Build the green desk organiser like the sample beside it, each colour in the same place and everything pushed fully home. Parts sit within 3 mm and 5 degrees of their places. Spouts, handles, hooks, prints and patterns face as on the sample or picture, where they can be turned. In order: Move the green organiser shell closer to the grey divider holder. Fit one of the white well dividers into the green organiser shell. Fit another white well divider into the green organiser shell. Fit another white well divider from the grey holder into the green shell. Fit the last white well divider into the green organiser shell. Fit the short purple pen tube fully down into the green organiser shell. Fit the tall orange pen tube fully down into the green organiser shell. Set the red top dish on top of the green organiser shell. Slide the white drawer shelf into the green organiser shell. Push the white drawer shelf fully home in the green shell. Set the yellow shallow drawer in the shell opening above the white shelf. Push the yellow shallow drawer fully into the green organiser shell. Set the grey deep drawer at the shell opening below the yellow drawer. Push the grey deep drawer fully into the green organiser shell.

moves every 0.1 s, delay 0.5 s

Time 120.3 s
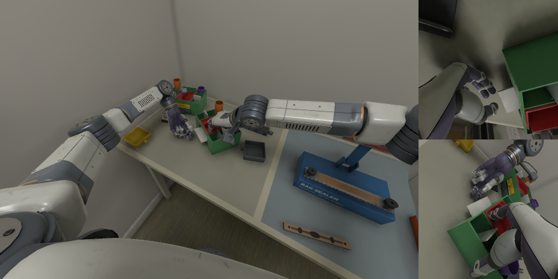C548 R508611356507599515423495564096t515490624i523600626m506603626r490540566l478539560e596548298 L475622370568520429520402492015t516468624i524439625m506438625r490460566l479460559e414579326 E514549

Ri501494501 L500489489494499486500
Ri501495501 L503491493495499489500
Ri501496501 L507496499497500493500
R503512499 L511503504
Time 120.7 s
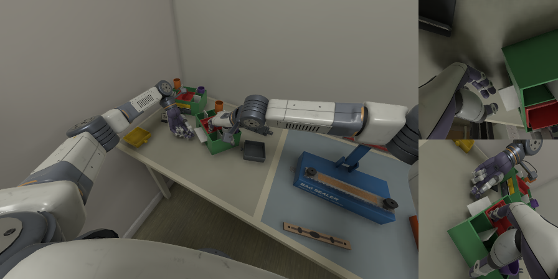C548 R508611356507599515423495564096t515490624i523600626m507603625r490540566l478539560e596548298 L475621369568518429517402493015t515468625i524439625m506438625r490460566l478461560e413579326 E514549

R502512499i501498500 L513508506
R502513499i501499500 L515509508
Ri502499500m501500500 L518508509
Ri502500500 L518506509
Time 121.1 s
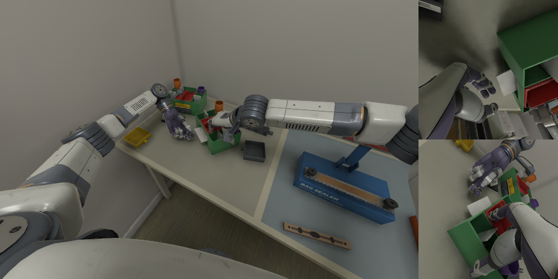C548 R508611356507599515423496564096t515490624i523599626m506603625r490540566l478539560e596548298 L476616365570502429501400499015t515468625i524439625m506438625r490460566l478461560e410583323 E514549

Ri503501500 L516503508
Ri503501500 L510502506
Ri503501500 Li501496501
Ri503501500m502500501 Li502495502
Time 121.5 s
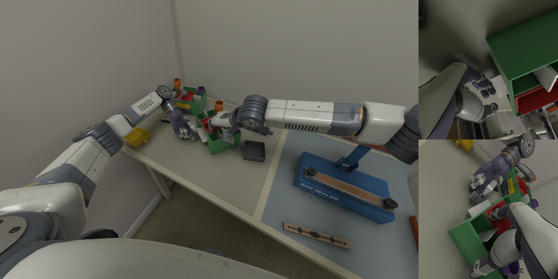C548 R507611356507599515424496564096t515490624i523600626m505603625r490540566l478539560e596548299 L481619367570500429500400500014t515468625i523440625m506438625r490460566l478461560e415584325 E514549

Rm502499501 Li502494502
L502501502t500505500i502487502m500495500
R502511500i503501500 L495496499t500506499i503484501m500493500
R503510501 L486491496i503482501e478495495
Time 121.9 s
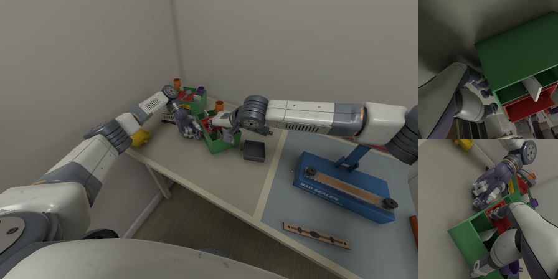C548 R508612356507599515424495565096t515490624i523602626m506604625r490540566l478539560e596548299 L485619369570500429500400500013t515468625i523442624m506438625r490460566l478461560e421583327 E514549

Ri503501500m501498501 L473486493503499504500i501490500
L462483492507498509500i499502500
Rm500496501 L454488493514497518500i498506500
Rm500496501 L449496495520496526500i499506500
L446500497524495532500
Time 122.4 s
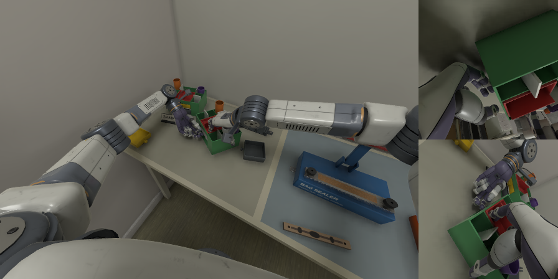C548 R508612356507599515424495565096t515490624i524603625m507606625r490540566l478539560e596548298 L484618368570500429500400500026t515473624i525431626m506433625r490460566l478461560e419583327 E514549

Ri501501499m499496501 L445502496526494533500
L446503495526494534500
Ri501502499m499495501 L447504495526494534500
Ri501503499m499495502 L449504495526495534500
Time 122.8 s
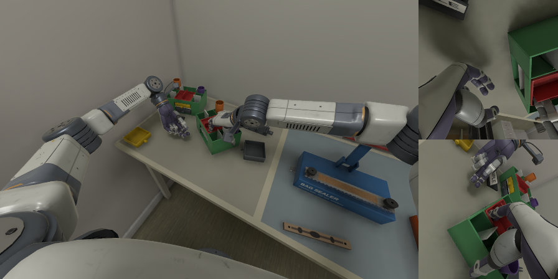C548 R508611356507599515424496564096t515490624i525603625m507605625r490540566l478539560e596548298 L468613365570524433519403486029t515474624i524430626m506432625r490460566l478461560e402578321 E514549

L451505495525495533500
L457505495522495528500
L465506497517496523500
L476505499512497517500
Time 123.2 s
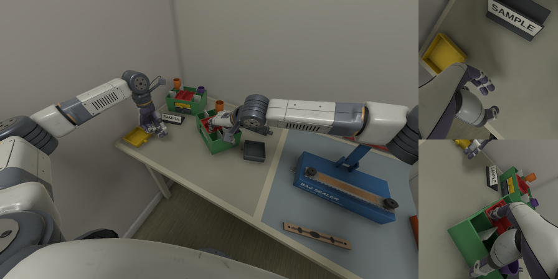C548 R508611356507599515424496564096t515490624i524602626m507605625r490540566l478539560e596548298 L444616363551575457562434458028t515474624i524431625m506431625r490460566l478461560e384567310 E514549

Ri501503498m500494501 L485503500508498511500
L493502500
Ri501504498 L497502501501500502500
hold
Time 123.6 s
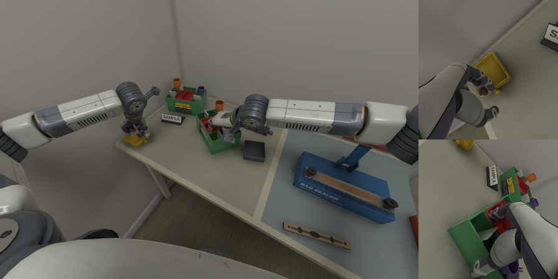C548 R508611356507599515423496564096t515490624i524602625m506605625r490540566l478539560e596547298 L423618362514599490584483449028t515474624i524432625m506431625r490460566l478461560e375563301 E514549

hold
Ri501505498m499494502 L501506502t500497501i500505500m500505500
Ri501506497 L501511502
Ri502506497 L501517502t500497500i500505500m500505500e503502503
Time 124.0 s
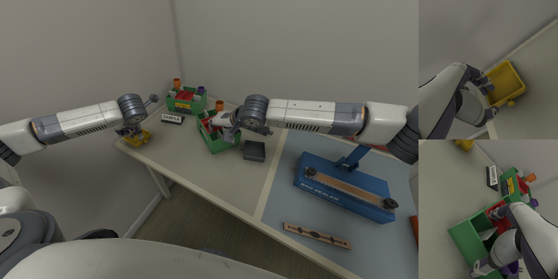C548 R508611356507599515423496564096t515490624i524602626m506604625r490540566l478539560e596547298 L417619362501600501587500451028t515474624i524432625m506431625r490460566l478461560e373563298 E514549

Ri502507497 L501520502t500495500i500506500m500505500e503503503
Ri502507496m500493501 L501518502t500495500i500505500m500505500e502503502
Ri502507496 L500514501i500506500m500505500
Ri502507496 L500507502t500495500i500506500m500505500
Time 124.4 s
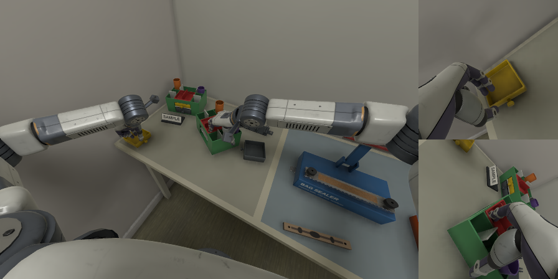C548 R508611356507599515423496564096t515490624i523602625m506605625r490540566l478539560e596547298 L417620362500600501587500450025t515473624i524434626m506434625r490460566l478461560e373564299 E514549

Rm500493502 Lt500495500i500506500m500505500
Ri501506497 Lt500495500i500506500m500505500
Ri500505497 Lt500495500i500505500m500505500
Ri500505497 Lt500494500m500505500
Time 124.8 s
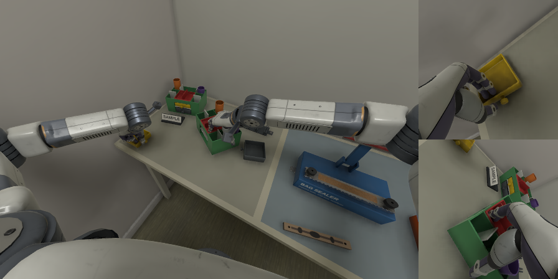C548 R508611356507599515423496564096t515490624i524605625m506604625r490540566l478539560e596547298 L417627362500600500587500450013t515468625i524440626m506440625r490460566l478461560e374565299 E514549

L500501501t500495498i499503498m500501499
Ri500504497m501492502 Lt501490496i498506497m500503497r500500498l500499498
Lt502484493i497508496m499506496r500500497l501500497
Rm501492503 Lt502484494m499507496l501499497
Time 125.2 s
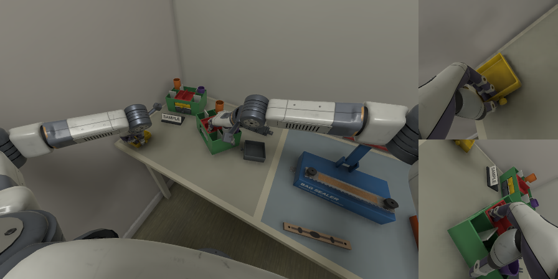C548 R508611356507599515423496564096t515490624i525607624m506604625r490540566l478539560e596547298 L417628362500600501587500450002t515463625i524447626m506446625r490460566l478461560e374565300 E514549

Ri500503498 Li498508497r500500497l501499497
Ri500502499 Lr500500497
Ri499498501 Ll500500498
Ri499497501 L500500502r500500497l500500498
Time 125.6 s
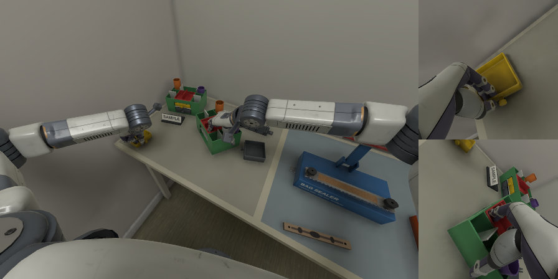C548 R508611356507599515423496564096t515490624i525608623m506604625r490540566l478539560e596547298 L417628362500600501587500450000t515462624i524448625m507447625r490460565l478461559e374565299 E514549

L500493502
Ri500498501 L501484501499501500500r500499497l500499498
L504478501500505500500
Ri500498501 L508477501501510500500
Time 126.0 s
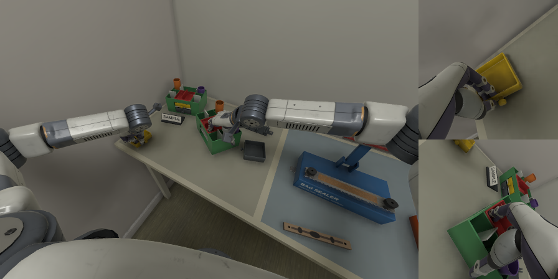C548 R508611356507599515423496564096t515490624i524607624m506604626r490540566l478539560e596547298 L417628362500600501587500450000t514461624i524448625m506447625r490460561l479460555e374565299 E514549

Rm501493501 L515484502501520501500r500499498l500499498
L521494502502530501500
L527500502503537501500
Ri501498501 L530501502503541501500r499499499
